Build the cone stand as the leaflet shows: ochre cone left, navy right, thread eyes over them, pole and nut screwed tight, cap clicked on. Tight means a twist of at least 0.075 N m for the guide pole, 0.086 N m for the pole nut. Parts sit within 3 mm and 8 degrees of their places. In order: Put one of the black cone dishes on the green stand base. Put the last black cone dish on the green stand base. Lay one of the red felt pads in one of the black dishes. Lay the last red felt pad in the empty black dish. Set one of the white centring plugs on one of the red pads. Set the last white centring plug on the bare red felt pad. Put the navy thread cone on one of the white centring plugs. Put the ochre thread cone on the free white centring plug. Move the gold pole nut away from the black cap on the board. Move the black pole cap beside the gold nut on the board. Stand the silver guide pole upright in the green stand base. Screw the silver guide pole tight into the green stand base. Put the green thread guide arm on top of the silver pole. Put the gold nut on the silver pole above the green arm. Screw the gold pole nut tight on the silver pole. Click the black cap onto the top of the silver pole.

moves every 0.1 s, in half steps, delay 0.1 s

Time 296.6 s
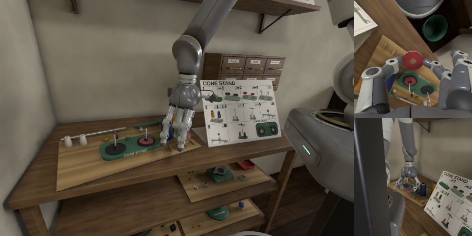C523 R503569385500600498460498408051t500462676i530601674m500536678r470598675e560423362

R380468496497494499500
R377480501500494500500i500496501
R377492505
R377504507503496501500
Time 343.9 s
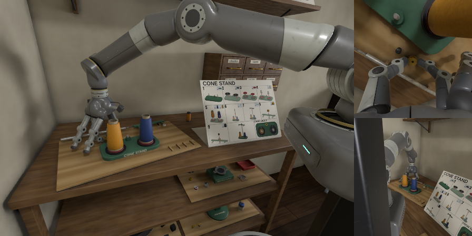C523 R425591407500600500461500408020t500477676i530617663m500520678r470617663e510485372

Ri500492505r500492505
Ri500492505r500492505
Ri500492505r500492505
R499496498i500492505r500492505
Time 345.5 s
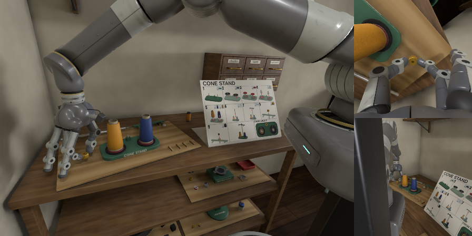C523 R422585369500600500465500406020t500477676i530599675m500520678r470599675e509471353

R501512496
R502508499
R500504500
hold
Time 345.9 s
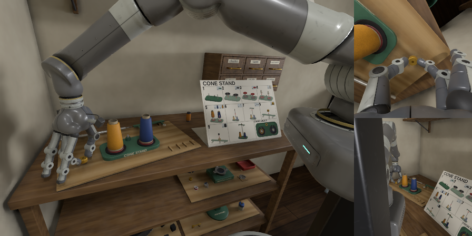C523 R422588367500600500465500406020t500477676i530599675m500520678r470599675e508472352

hold
hold
hold
R502508499
R503516501t500505499m500493498
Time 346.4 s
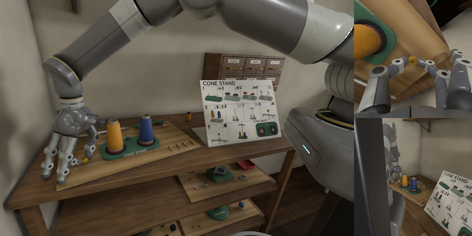C523 R422588367500600500465500406020t500477676i530599675m500520678r470599675e508472352

R501512502t500502499m500498499
R498504501t500499500m500501500
Rt500498500m500502500
Rt500496500m500503500
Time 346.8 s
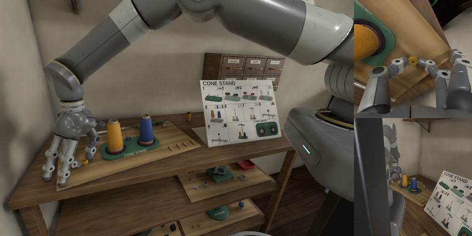C523 R422591367500600500465500406023t500476676i530599675m500522679r470599675e508474353

Rt500495500m500504500
Rt500491500i500512492m500509500r500512492
Rt500493500i500518488m500507500r500519488
Ri500519487r500519487
Ri500515489r500514490
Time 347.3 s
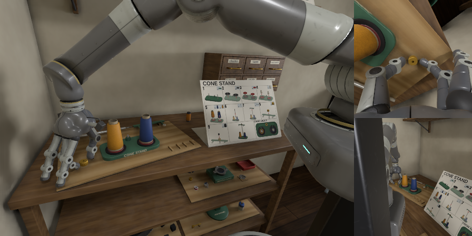C523 R422590367500600500465500406037t500468676i530608670m500529679r470608670e508474353

Ri500509493
Ri500506495r500508493
Rr500505496
R502496499r500504496
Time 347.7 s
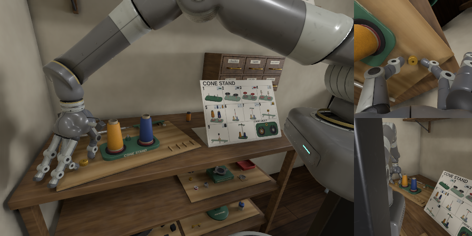C523 R422590367500600500465500406041t500467676i530623658m500531679r470621661e508474353

R502470499
R501438504
R503408514500506500500e521454493
R509394531500512500500t500505500m500495500
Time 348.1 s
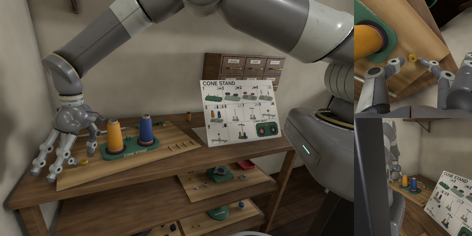C523 R422584367500600500465500406041t500467676i530624657m500531679r470624657e509469352

R515404556499524498500t500506500m500494500
R523428585499534498500m500494500
R528458605499542498500t500502499m500497499
R530478615499546498500t500505499i500498501m500493498r500497503
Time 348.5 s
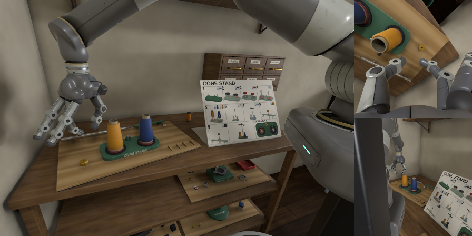C523 R426564379499600500450500413032t500471676i530624657m500526679r470625657e515460355

R531498614500546500500t500501500i500500499m500499500r500501500
R528512605500542500500t500503499i500499500m500495499r500499501
R521528579500532500500t500501501i500502498m500502501r500501499
R515540554502522499500t500501500
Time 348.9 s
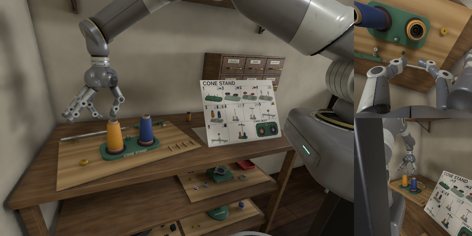C523 R432562403500600500424500435025t500474676i530623658m500522678r470625657e517461364

R509550533502514499500r500504497
R505550521500508500500m500501500
R504548511500504500500r500502498
R502546506501502502500
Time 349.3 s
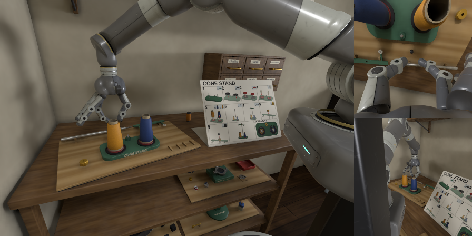C523 R434572412500600500416500445026t500474676i530624657m500523678r470624658e516467369

R501536502
R501526502
R500516500
R500510500
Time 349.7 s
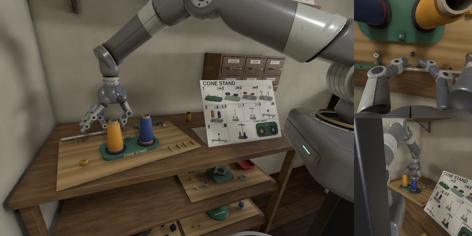C523 R435581413500600500416500446026t500475676i530624657m500523678r470625657e514471370

R500506500
hold
hold
hold
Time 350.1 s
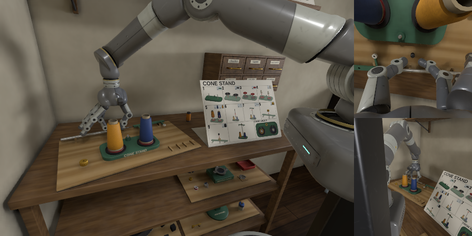C523 R435582413500600500416500446026t500475676i530624657m500523678r470625657e514472371

hold
R500518500
R500536500t500504500m500496500
R500544500t500505500m500495500
R500534500
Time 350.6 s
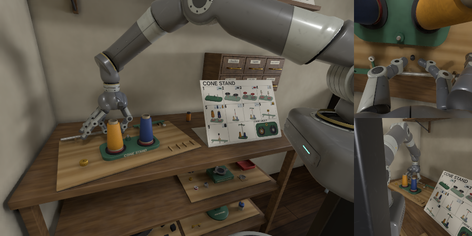C523 R435587413500600500416500446023t500476676i530624657m500522678r470625657e513474371

R502518499t500505500m500495500
R500506500t500505500m500495500
Rm500495500
Rt500504500m500495500
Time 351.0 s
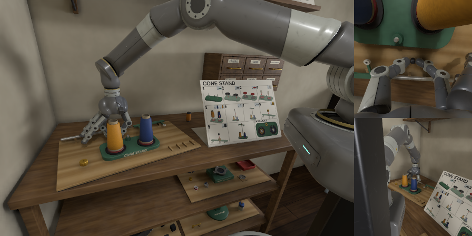C523 R435591413500600500416500446012t500481676i530624657m500516678r470625657e512476372

Rt500501500i500500501m500497499
Rt500504498i500497503m500493497r500495504
Ri500493506r500493506
Rt500506498i500493506m500492497r500493506
Ri500492506r500492506
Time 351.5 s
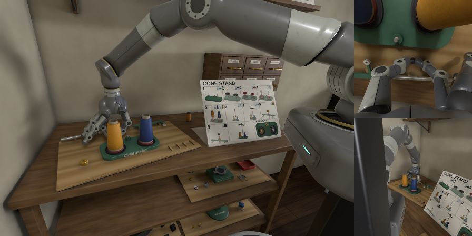C523 R435591413500600500416500446009t500482676i530621660m500514678r470620661e512476372

Rt500505499i500492506m500494498r500492506
Rt500503499i500492506m500496499r500492506
Ri500492505r500494504
Ri500496503r500497502
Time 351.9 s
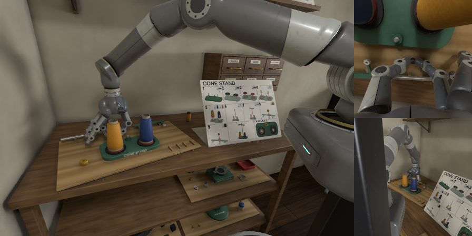C523 R435591413500600500416500446010t500482676i530612667m500515678r470611668e512476371

Ri500499501m500495498
R499496498
R496474489500494500500
R488452472500484500500i500501499r500501499
